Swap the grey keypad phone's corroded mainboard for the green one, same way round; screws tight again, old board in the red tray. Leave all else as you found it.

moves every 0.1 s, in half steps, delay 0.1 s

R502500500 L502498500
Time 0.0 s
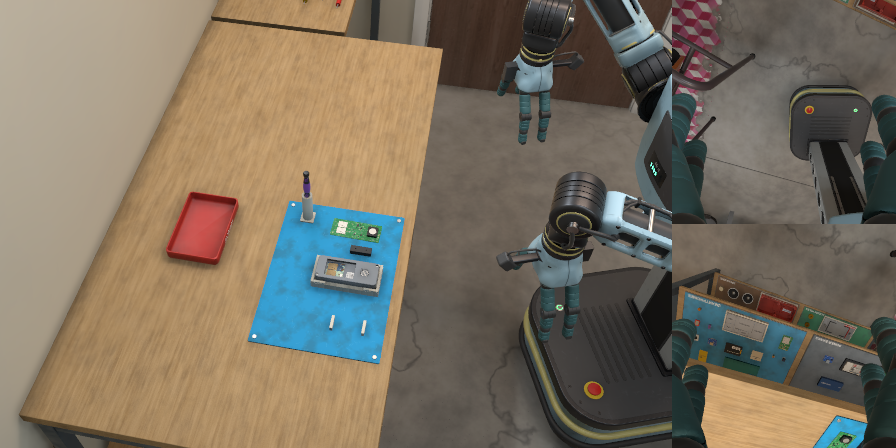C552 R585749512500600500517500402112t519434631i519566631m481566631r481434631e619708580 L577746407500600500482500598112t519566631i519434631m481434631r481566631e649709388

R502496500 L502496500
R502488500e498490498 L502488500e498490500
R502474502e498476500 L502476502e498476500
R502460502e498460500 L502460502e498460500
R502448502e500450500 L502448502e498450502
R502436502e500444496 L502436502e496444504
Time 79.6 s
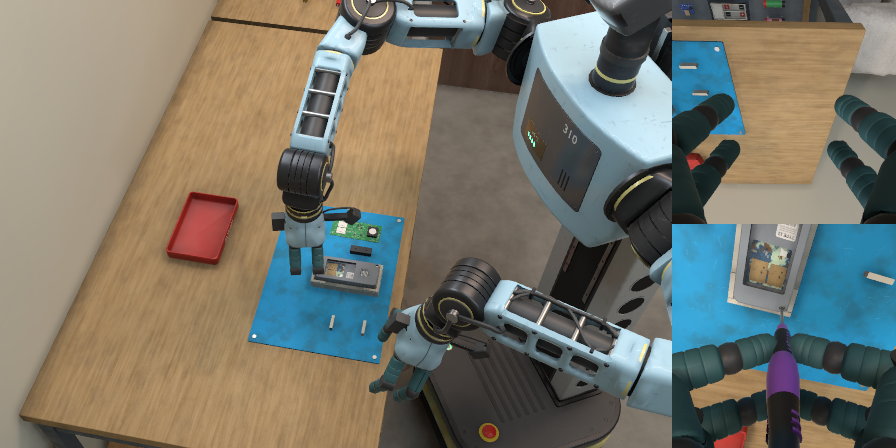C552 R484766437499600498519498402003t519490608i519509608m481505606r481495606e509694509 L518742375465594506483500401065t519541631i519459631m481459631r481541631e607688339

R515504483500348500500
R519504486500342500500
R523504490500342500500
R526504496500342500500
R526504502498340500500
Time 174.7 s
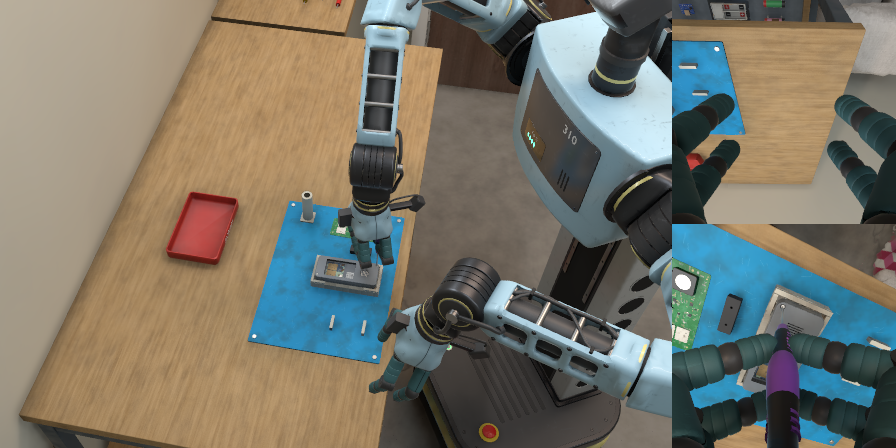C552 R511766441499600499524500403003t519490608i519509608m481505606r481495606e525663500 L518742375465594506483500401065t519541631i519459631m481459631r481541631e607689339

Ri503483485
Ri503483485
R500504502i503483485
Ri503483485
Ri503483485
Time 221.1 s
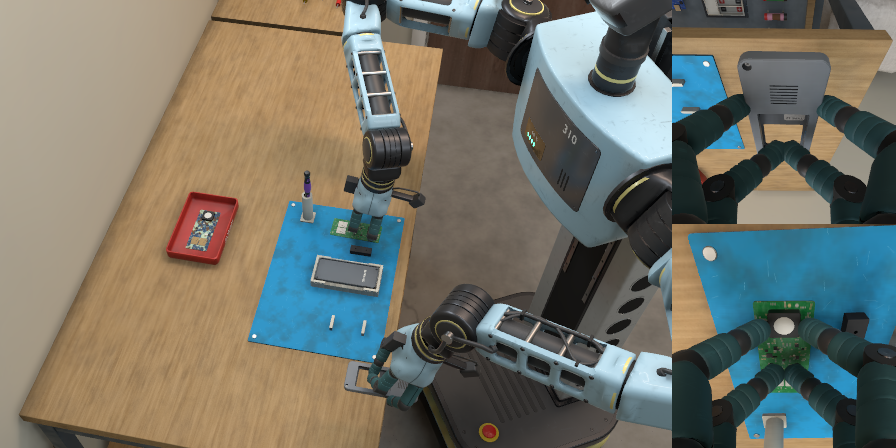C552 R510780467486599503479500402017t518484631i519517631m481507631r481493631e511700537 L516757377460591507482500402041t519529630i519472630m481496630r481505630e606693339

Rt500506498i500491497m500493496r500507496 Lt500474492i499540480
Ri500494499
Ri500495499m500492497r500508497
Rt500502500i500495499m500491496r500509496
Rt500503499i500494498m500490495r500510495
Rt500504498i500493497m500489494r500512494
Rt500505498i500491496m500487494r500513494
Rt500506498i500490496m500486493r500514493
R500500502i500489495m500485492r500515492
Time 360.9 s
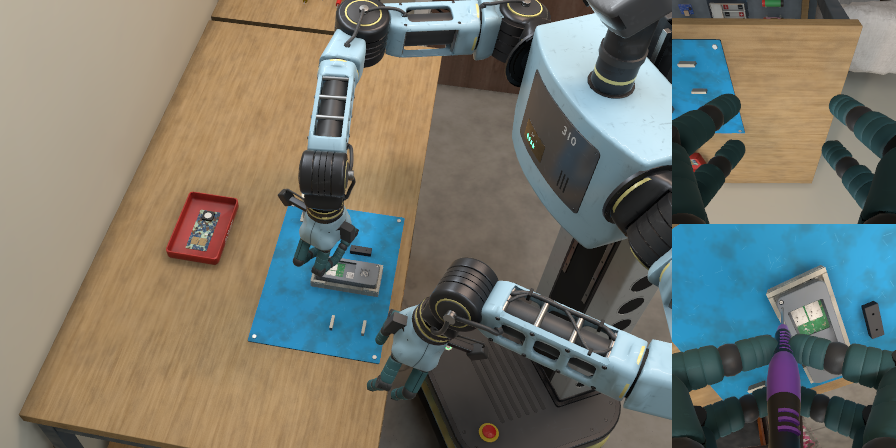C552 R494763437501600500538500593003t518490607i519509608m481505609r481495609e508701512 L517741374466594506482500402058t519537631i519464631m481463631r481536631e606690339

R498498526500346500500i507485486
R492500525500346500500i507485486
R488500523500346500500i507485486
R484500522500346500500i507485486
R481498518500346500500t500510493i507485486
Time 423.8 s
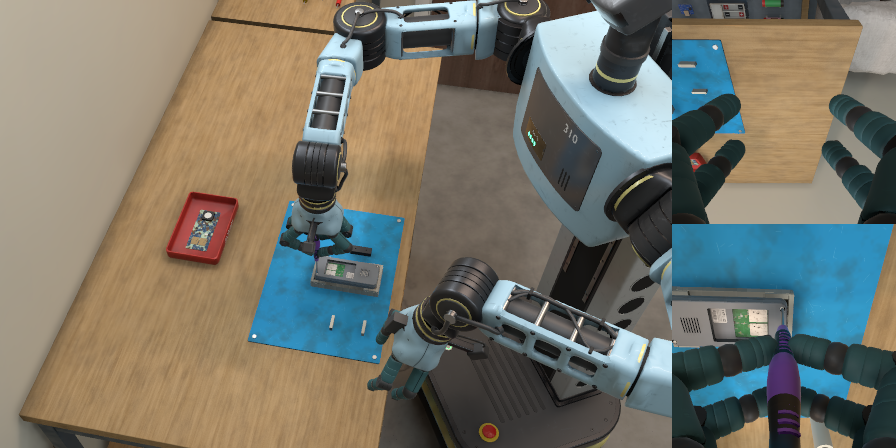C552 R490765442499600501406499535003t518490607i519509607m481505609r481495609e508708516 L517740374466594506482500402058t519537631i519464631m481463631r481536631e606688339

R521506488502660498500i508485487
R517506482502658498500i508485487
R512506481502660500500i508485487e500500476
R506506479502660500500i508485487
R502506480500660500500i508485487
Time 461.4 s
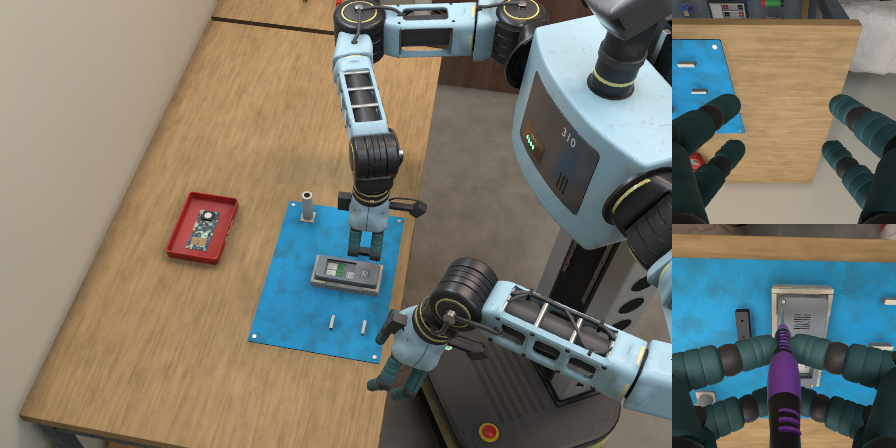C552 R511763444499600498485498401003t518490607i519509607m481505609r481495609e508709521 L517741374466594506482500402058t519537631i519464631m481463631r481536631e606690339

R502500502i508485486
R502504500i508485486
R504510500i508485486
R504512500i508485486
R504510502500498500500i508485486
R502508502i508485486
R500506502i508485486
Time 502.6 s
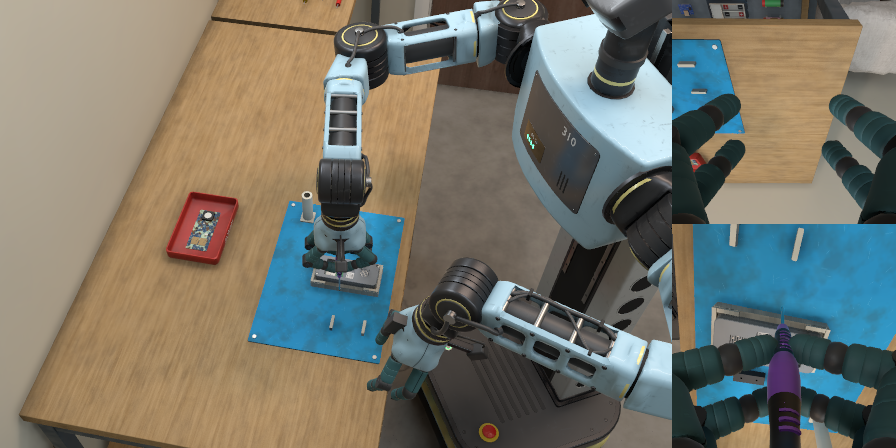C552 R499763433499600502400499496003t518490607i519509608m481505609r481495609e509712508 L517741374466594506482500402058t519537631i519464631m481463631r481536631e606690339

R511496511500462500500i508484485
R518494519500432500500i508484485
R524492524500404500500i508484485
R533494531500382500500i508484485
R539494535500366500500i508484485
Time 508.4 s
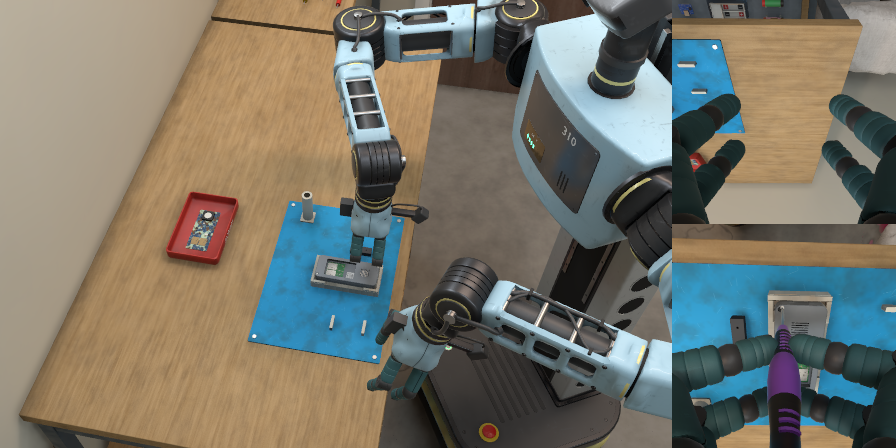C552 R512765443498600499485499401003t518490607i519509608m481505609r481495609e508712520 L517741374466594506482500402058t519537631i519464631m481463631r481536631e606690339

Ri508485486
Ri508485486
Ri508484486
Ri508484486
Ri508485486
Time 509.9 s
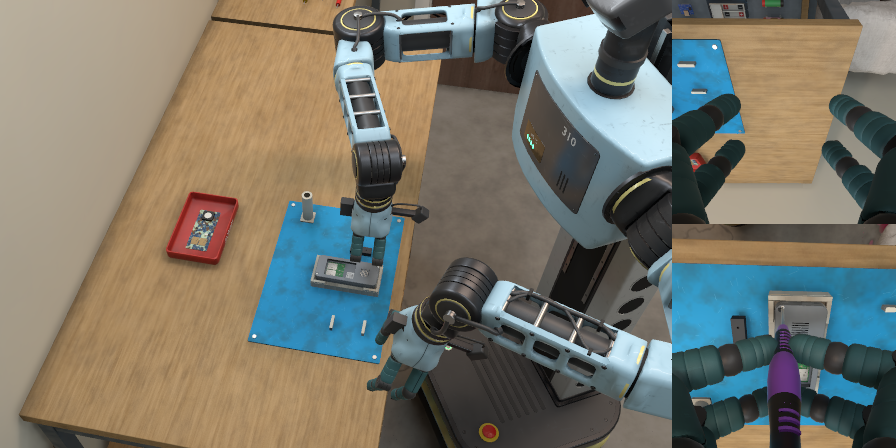C552 R512765443498600499485499401003t518490607i519509608m481505609r481495609e508712520 L517741374466594506482500402058t519537631i519464631m481463631r481536631e606690339

Ri508484485
Ri508484485
Ri508484485
Ri508484485
Ri508484485
Ri508484485
R504498500i507484485
Ri507484485
R506500497i507484485
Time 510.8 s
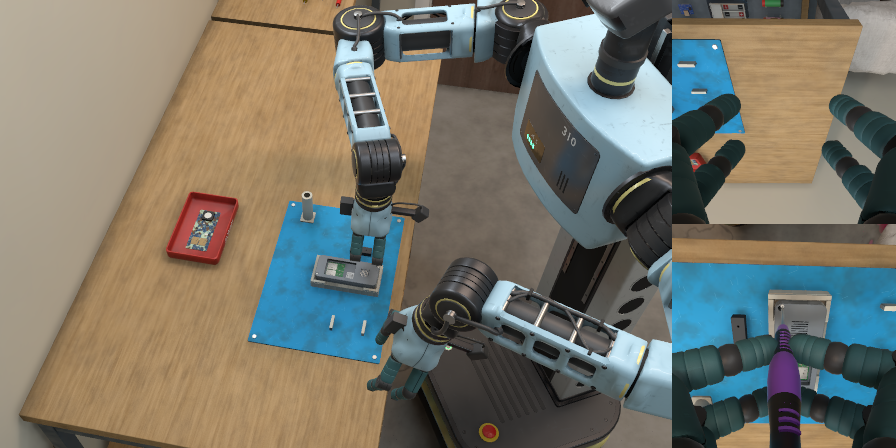C552 R512765442498600499485499401003t518490607i519509608m481505609r481495609e508712519 L517741374466594506482500402058t519537631i519464631m481463631r481536631e606690339

R504502500i507484485
R504504500i507484485
R502506502i507484485
Ri507484485
R500502504i507484485
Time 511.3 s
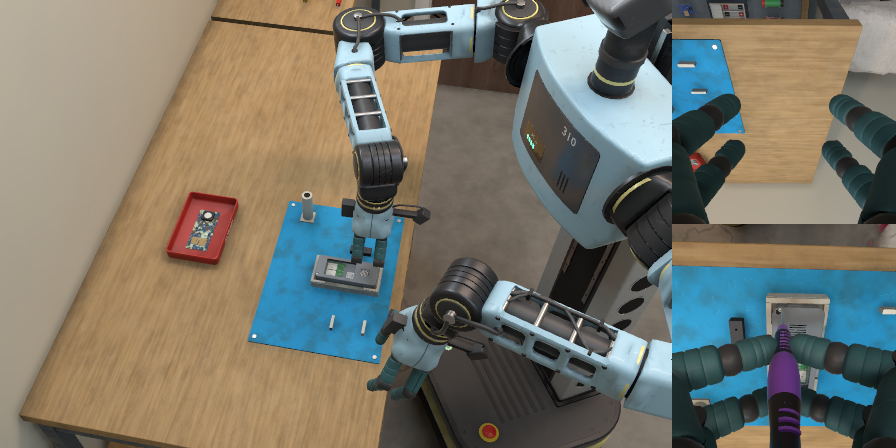C552 R512765442498600499485499401003t518490607i519509608m481505609r481495609e508712519 L517741374466594506482500402058t519537631i519464631m481463631r481536631e606690339

Ri507484485
R498500504i507484485
Ri507484485
R498500504i507484485
Ri507484485
Ri507484485
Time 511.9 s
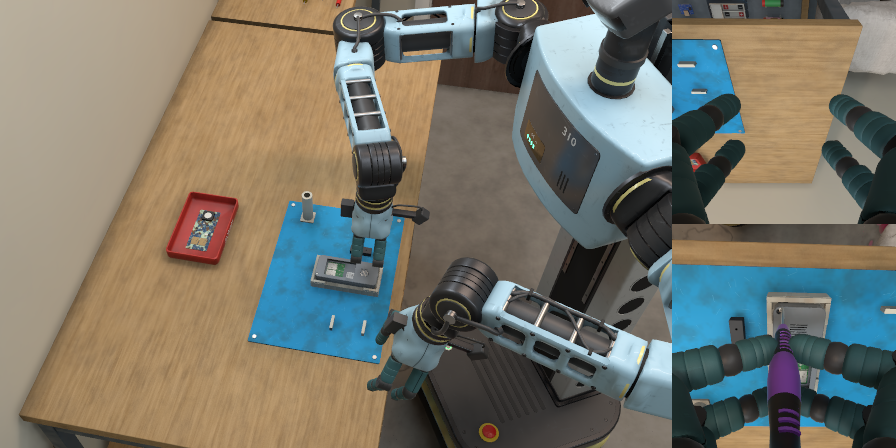C552 R512766442498600499485499401003t518490607i519509608m481505609r481495609e508712520 L517741374466594506482500402058t519537631i519464631m481463631r481536631e606690339

Ri507484485
Ri507484485
Ri507484485
Ri507484485
Ri507484485
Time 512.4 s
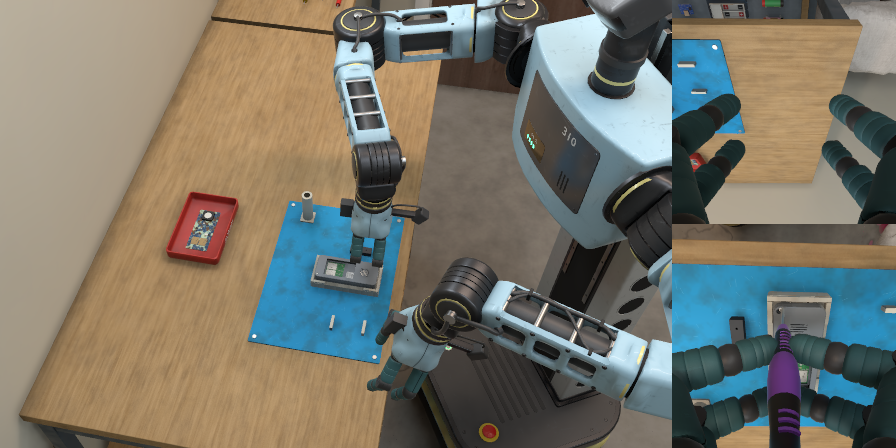C552 R512766442498600499485499401003t518490607i519509608m481505609r481495609e508712520 L517741374466594506482500402058t519537631i519464631m481463631r481536631e606690339

Ri507484485
Ri507484485
Ri507484485
Ri507484485
Ri507484485
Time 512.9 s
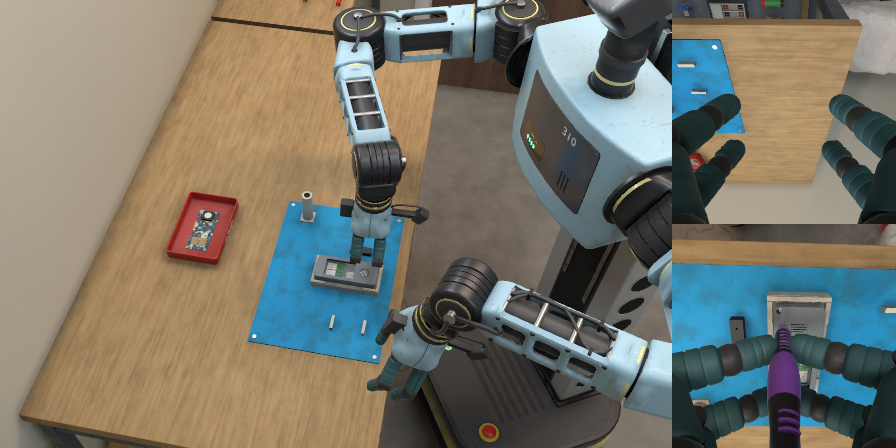C552 R512766442498600499485499401003t518490607i519509608m481505609r481495609e508712520 L517741374466594506482500402058t519537631i519464631m481463631r481536631e606690339

Ri507484485
Ri507484485
Ri507484485
Ri507484485
Ri507484485
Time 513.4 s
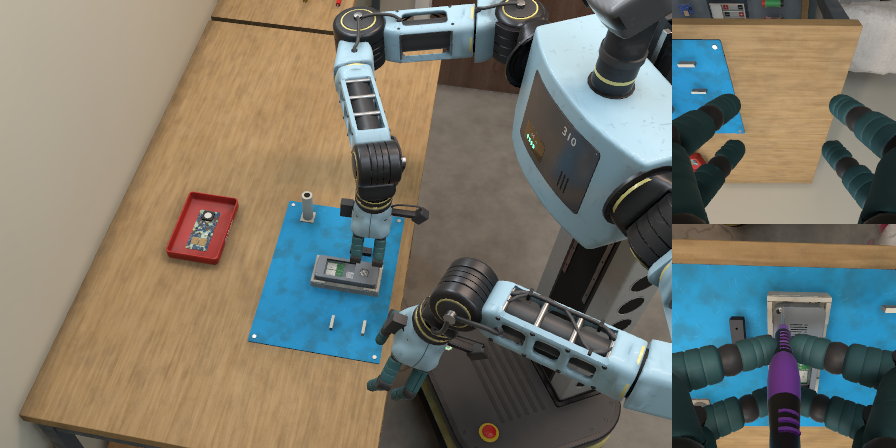C552 R512766442498600499485499401003t518490607i519509608m481505609r481495609e508712520 L517741374466594506482500402058t519537631i519464631m481463631r481536631e606690339

Ri507484485
Ri507484485
Ri507484485
R500498504i507484485
Ri507484485
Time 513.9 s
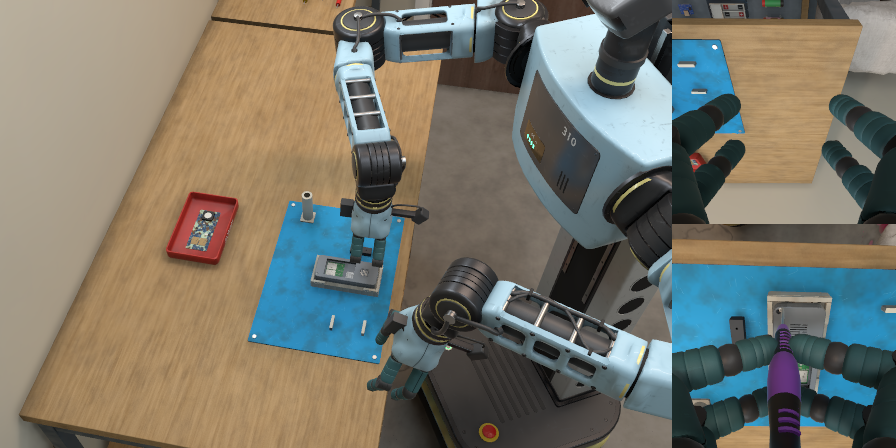C552 R512766442498600499485499401003t518490607i519509608m481505609r481495609e508712520 L517741374466594506482500402058t519537631i519464631m481463631r481536631e606690339

Ri507484485
R500500504i507484485
R498500504i507484485
Ri507484485
Ri507484485
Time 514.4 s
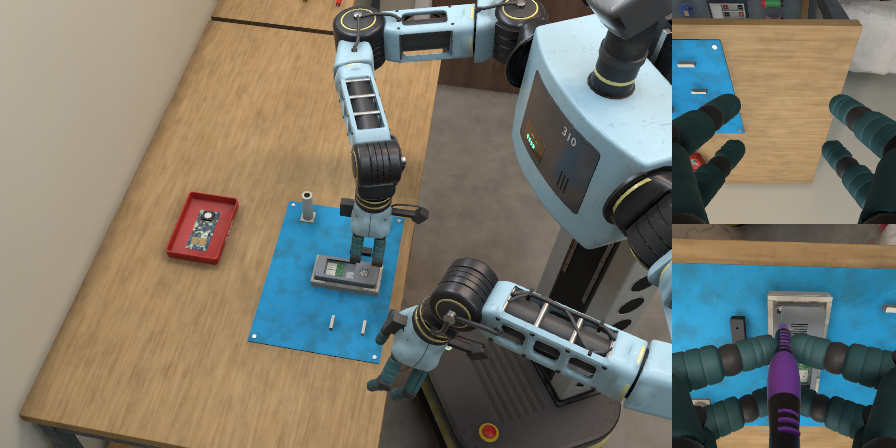C552 R512766443498600499485499401003t518490607i519509608m481505609r481495609e508712520 L517741374466594506482500402058t519537631i519464631m481463631r481536631e606690339

R500498504i507484485
Ri507484485
Ri507484485
Ri507484485
Ri507484485
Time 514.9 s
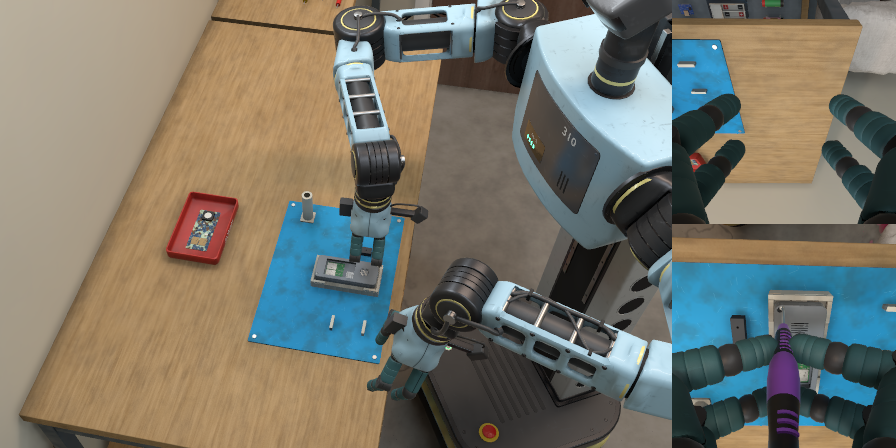C552 R512766443498600499485499401003t518490607i519509608m481505609r481495609e508712520 L517741374466594506482500402058t519537631i519464631m481463631r481536631e606690339

Ri507484485
Ri507484485
Ri507484485
Ri507484485
R502500502i507484485
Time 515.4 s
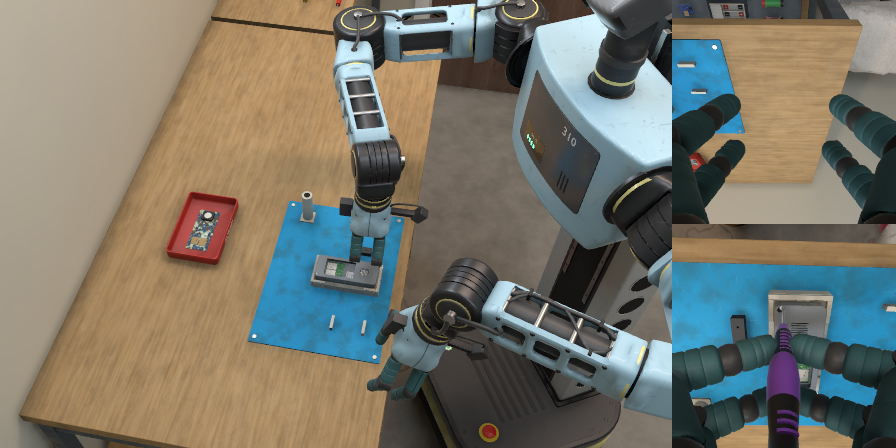C552 R512765443498600499485499401003t518490607i519509608m481505609r481495609e508712520 L517741374466594506482500402058t519537631i519464631m481463631r481536631e606690339

R502500500i507484485
R504498500i507484485
R504496500i507484485
R502492502i507484485
R502490502t500510492i507484485
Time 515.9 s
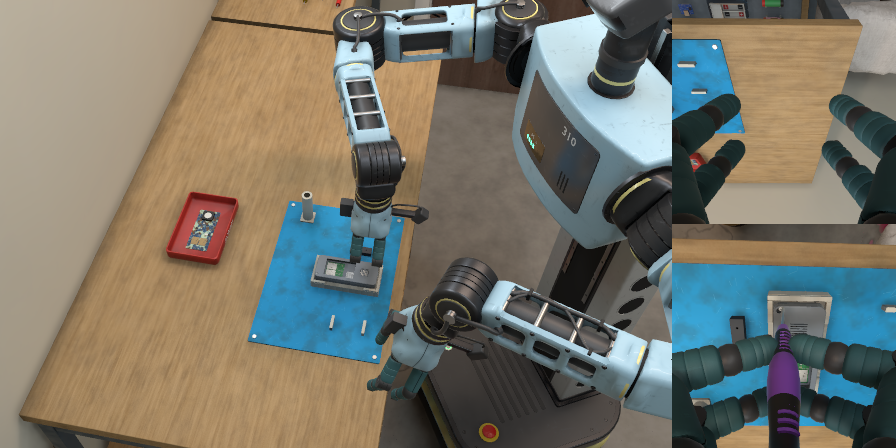C552 R512765442498600499485499401003t518490607i519509608m481505609r481495609e508712520 L517741374466594506482500402058t519537631i519464631m481463631r481536631e606690339

R498488504i507484485
R496488504i507484485
Ri507484485
R498494504i507484486
Ri507484486
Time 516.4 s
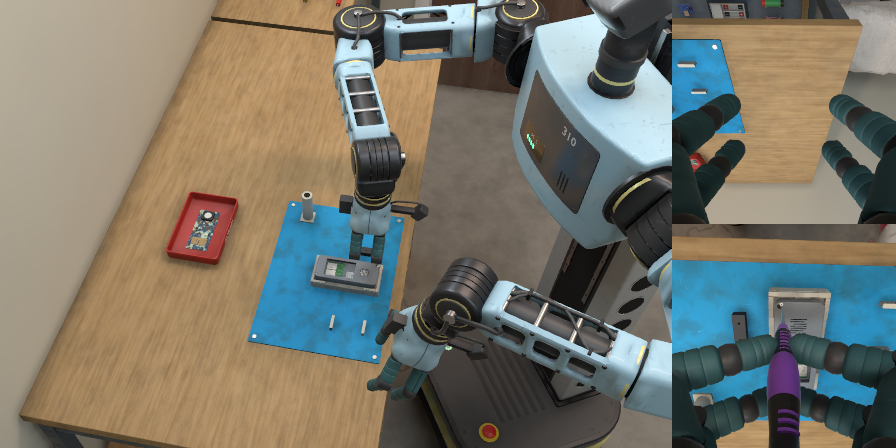C552 R511763443498600499485499401003t518490607i519509608m481505609r481495609e508711520 L517741374466594506482500402058t519537631i519464631m481463631r481536631e606690339

Ri507484486
Ri507484486
Ri507484486
R502500502i507484486
R504504502i507484486
R504506502500500502500i507484485
R504508504i507484485
R502506504i507484486
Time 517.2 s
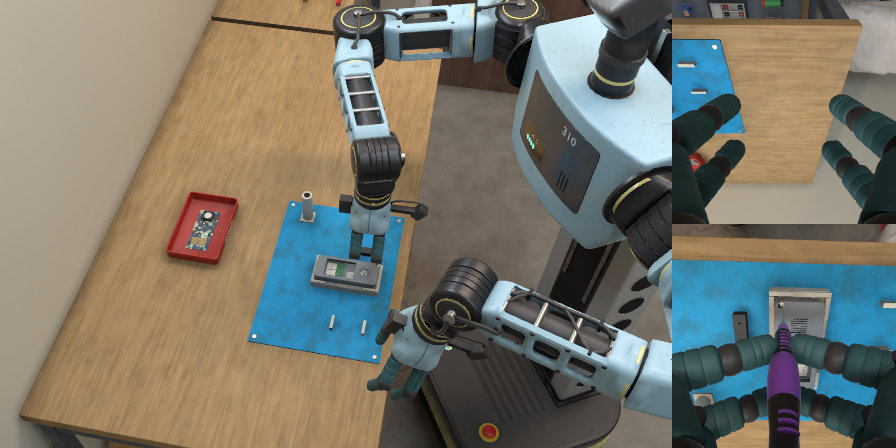C552 R512764443498600499485499401003t518490607i519509608m481505609r481495609e508711520 L517741374466594506482500402058t519537631i519464631m481463631r481536631e606690339

R502506504i507484486
R500504502i507484486
R500504502i507484485
Ri507484485
R502502502i507484486
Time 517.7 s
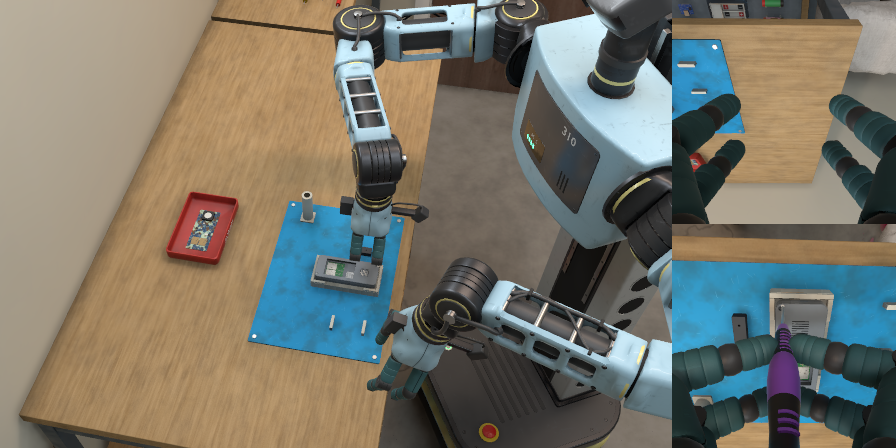C552 R512765443497600499485499401003t518490607i519509608m481505609r481495609e508712520 L517741374466594506482500402058t519537631i519464631m481463631r481536631e606690339

R502502502i507484486
Ri507484486
Ri507484486
Ri507484486
Ri507484486
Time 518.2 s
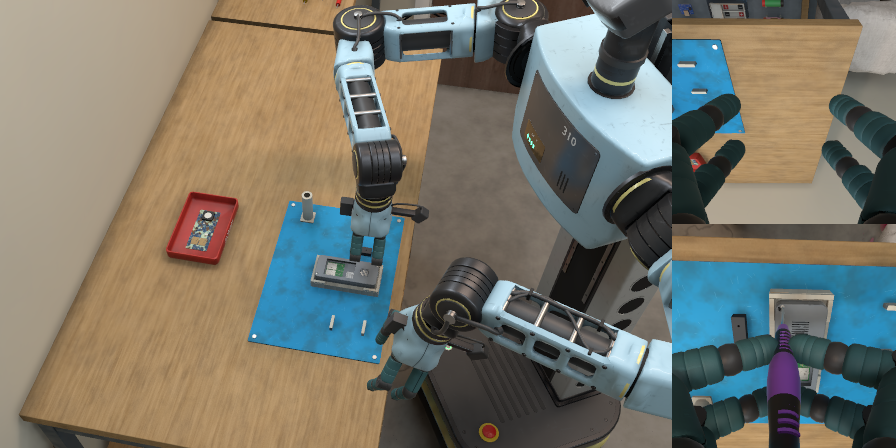C552 R512765443497600499485499401003t518490607i519509608m481505609r481495609e508712520 L517741374466594506482500402058t519537631i519464631m481463631r481536631e606690339

Ri507484486
Ri507484486
Ri507484485
Ri507484485
Ri507484486
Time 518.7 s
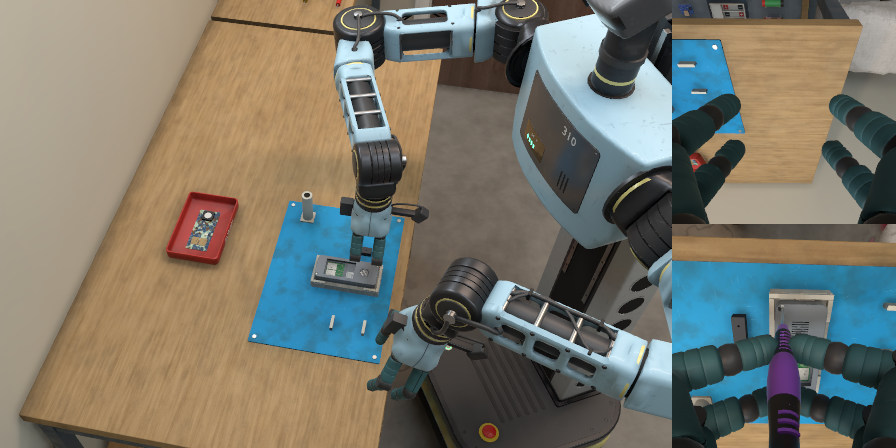C552 R512765443497600499485499401003t518490607i519509608m481505609r481495609e508712520 L517741374466594506482500402058t519537631i519464631m481463631r481536631e606690339

Ri507484486
Ri507484486
Ri507484485
Ri507484485
Ri507484485
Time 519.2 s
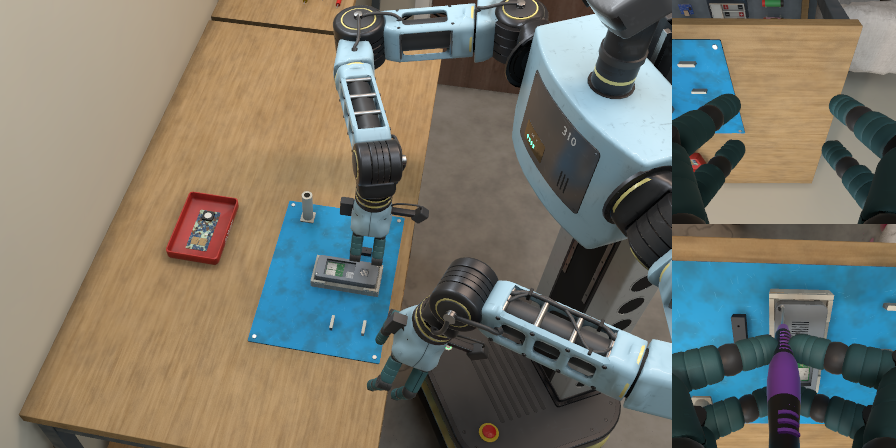C552 R512765443497600499485499401003t518490607i519509608m481505609r481495609e508712520 L517741374466594506482500402058t519537631i519464631m481463631r481536631e606690339

Ri507484486
Ri507484486
Ri507484485
R502502502500502500500i507484485
R503502506500524500500i507484485
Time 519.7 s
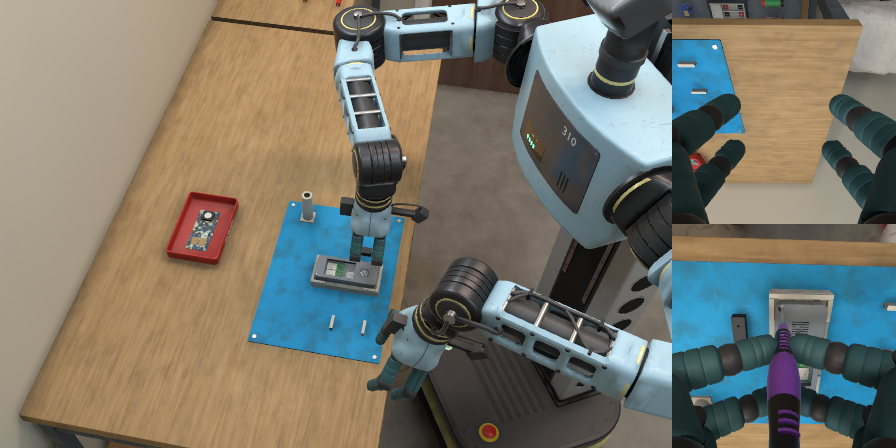C552 R512765443497600499485499401003t518490607i519509608m481505609r481495609e508712520 L517741374466594506482500402058t519537631i519464631m481463631r481536631e606690339

R503502512500552500500i507484485
R505502516500576500500i507484486
R507502515502590500500i507484485
R509502515502594500500i507484485
R511502513500596500500i507484485
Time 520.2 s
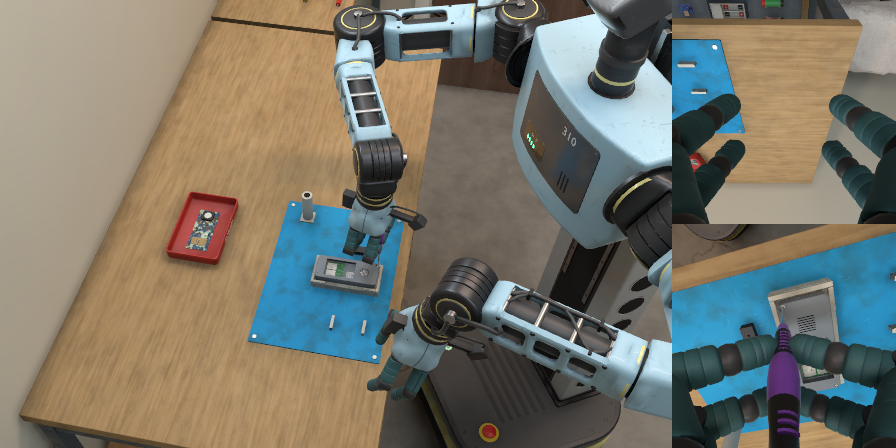C552 R512765445498600500448499415003t518490607i519509608m481505609r481495609e508713521 L517741374466594506482500402058t519537631i519464631m481463631r481536631e606690339

R513502513500596500500i507484485
R513502511500596500500i507484485
R515502509500596500500i507484486
R515502509500596500500i507484486
R517502507500596500500i507484485
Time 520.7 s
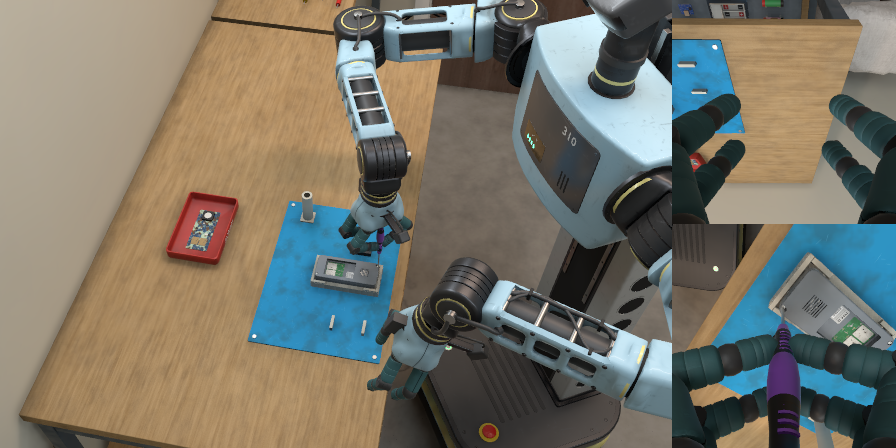C552 R515765447499600502406499465003t518490607i519509608m481505609r481495609e508714522 L517741374466594506482500402058t519537631i519464631m481463631r481536631e606690339

R516502505500596500500i507484485
R518502502502596500500i507484485
R518502498502596500500i507484485
R516502497500596500500i507484485
R516502495500596500500i507484485
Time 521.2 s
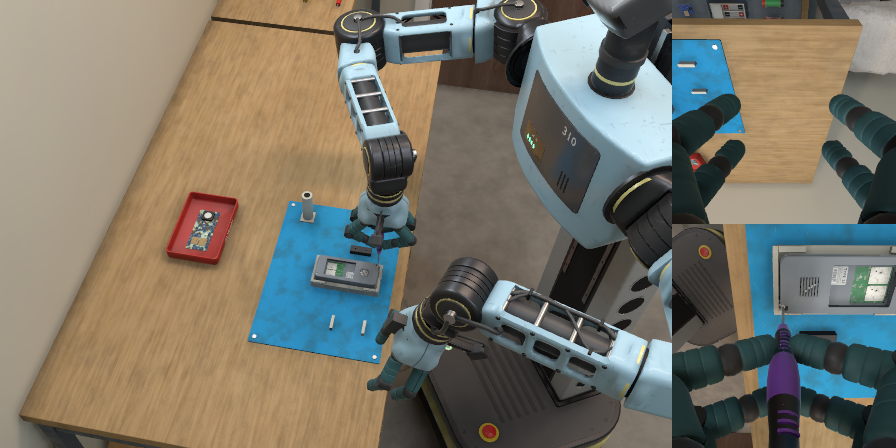C552 R518765447500600502405499530003t518490607i519509608m481505609r481495609e509716521 L517741374466594506482500402058t519537631i519464631m481463631r481536631e606690339

R514502495500596500500i507484485
R513502493500596500500i507484485
R513502491500596500500i507484485
R511502489500596500500i507484485
R509502489500596498500i507484485
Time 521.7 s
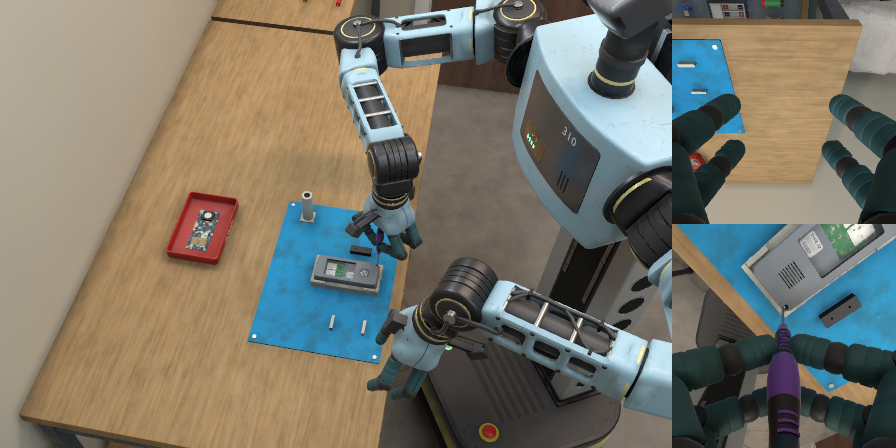C552 R520765445501600502443499582003t518490607i519509608m481505609r481495609e509717519 L517741374466594506482500402058t519537631i519464631m481463631r481536631e606690339

R507502487500596498500i507484485
R505502488500596498500i507484485
R503502488500596500500i507484485
R501502488500596500500i507484485
R499502488500596500500i507484485
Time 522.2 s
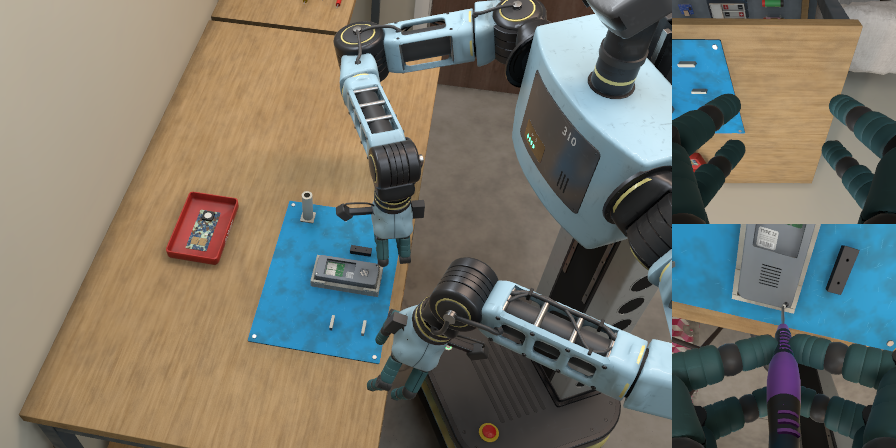C552 R521765442502600500505500600003t518490607i519509608m481505609r481495609e509719517 L517741374466594506482500402058t519537631i519464631m481463631r481536631e606690339

R497502488500596500500i507484485
R495502488500594500500i507484485
R495502490500572500500i507484485
Ri507484485
Rt500509493i507484485
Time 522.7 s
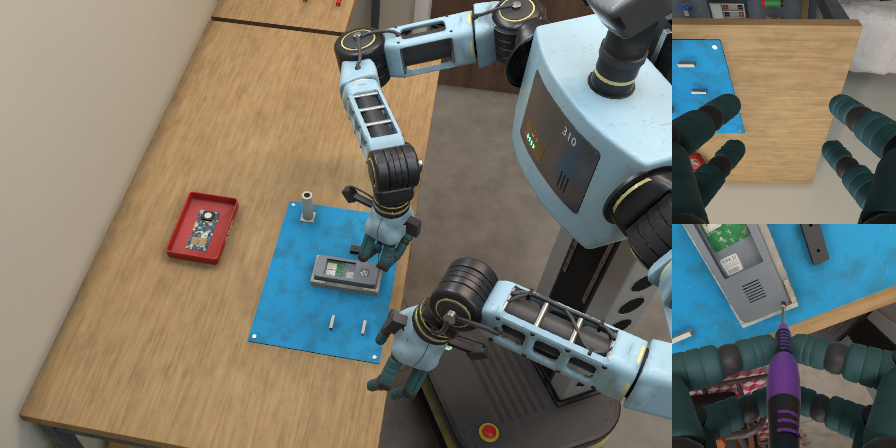C552 R520765439502600499561499579003t518490607i519509608m481505609r481495609e510721515 L517741374466594506482500402058t519537631i519464631m481463631r481536631e606690339

Ri507484485
Ri507484485
Ri507484485
Ri507484485
Ri507484485
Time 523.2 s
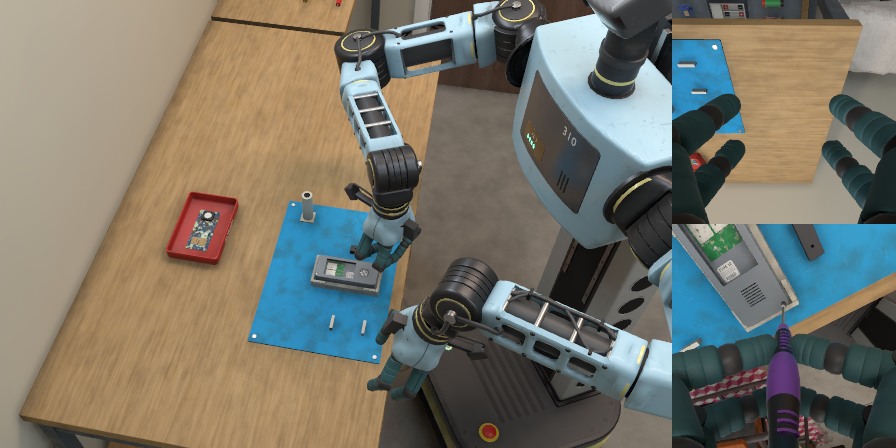C552 R520765439502600499564499576003t518490607i519509608m481505609r481495609e510721515 L517741374466594506482500402058t519537631i519464631m481463631r481536631e606690339

Ri507484485
Ri507484485
Ri507484485
R502500502i507484485
Ri507484485
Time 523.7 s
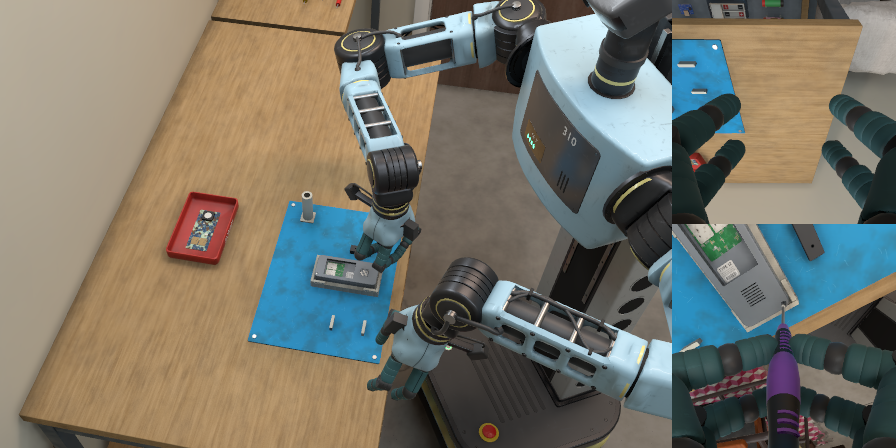C552 R520765439502600499564499577003t518490607i519509608m481505609r481495609e510721515 L517741374466594506482500402058t519537631i519464631m481463631r481536631e606690339

R502498502i507484485
Ri507484485
R500496502i507484485
Ri507484485
R500494502i507484485
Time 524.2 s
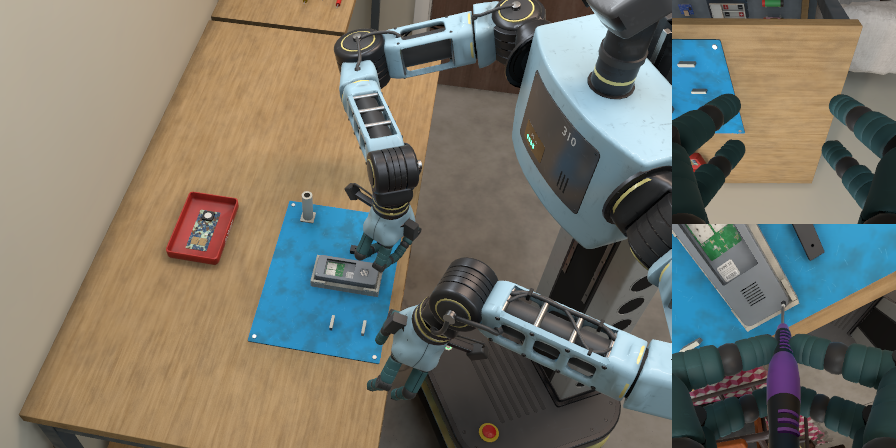C552 R520765439502600499564499577003t518490607i519509608m481505609r481495609e509720515 L517741374466594506482500402058t519537631i519464631m481463631r481536631e606690339

Ri507484485
Ri507484485
Ri507484485
R502498504i507484485
Ri507484485
Ri507484485
Ri507484485
Ri507484485
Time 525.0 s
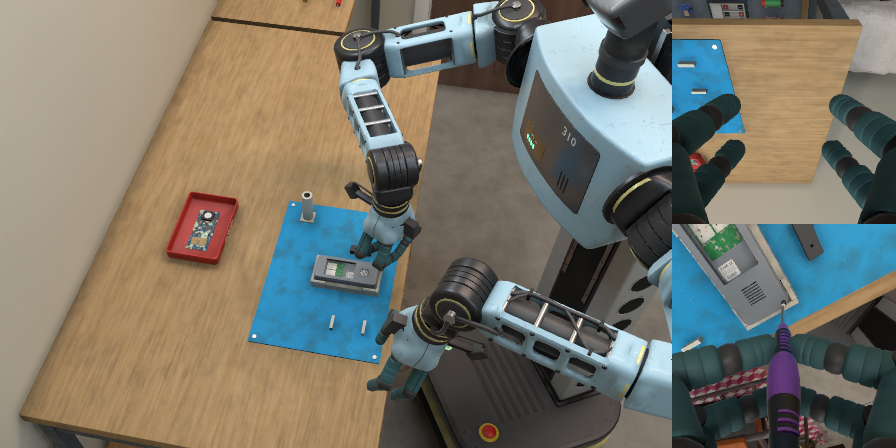C552 R520764439502600499564500577003t518490607i519509608m481505609r481495609e509720515 L517741374466594506482500402058t519537631i519464631m481463631r481536631e606690339

R500502502i507484485
Ri507484485
R502504502i507484485
R502504502i507484485
R502504502i507484485
R502504502i507484485
R502504502i507484485
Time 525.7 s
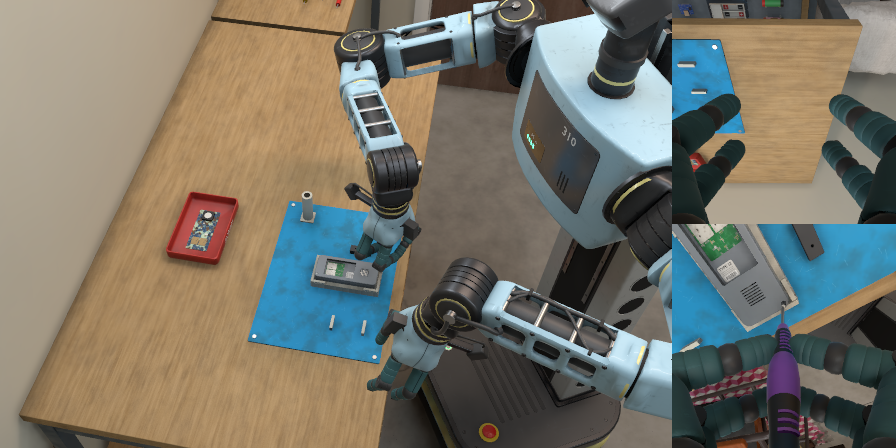C552 R520765439502600499564500577003t518490607i519509608m481505609r481495609e510721515 L517741374466594506482500402058t519537631i519464631m481463631r481536631e606690339

R502504504500490500500i507484485
R505504508500466500500i507484485
R505504512500442498500i507485486
R507504513500428498500i507485486
R505504514500422498500i507485486
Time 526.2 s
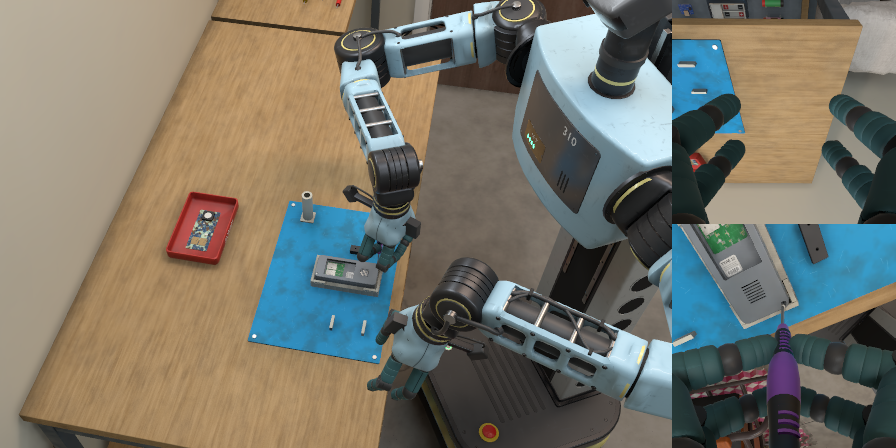C552 R520765440502600499549499587003t518490607i519509607m481505609r481495609e509720516 L517741374466594506482500402058t519537631i519464631m481463631r481536631e606690339

R505504516500420500500i507485486
R503504516500418500500i507485486
R501504516500418500500i507485486
R501504514500418498500i507485486
R499504514500418498500i507485486
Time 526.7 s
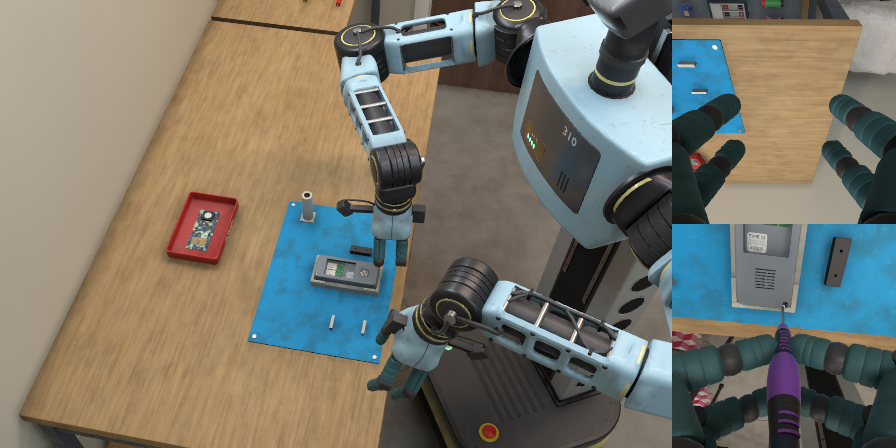C552 R521765443502600501495499600003t518490607i519509607m481505609r481495609e509718518 L517741374466594506482500402058t519537631i519464631m481463631r481536631e606690339

R497504514500418498500i507484486
R495504514500418498500i507484486
R495504514500418498500i507485486
R495504514500418500500i507485486
R493504513500418500500i507485486
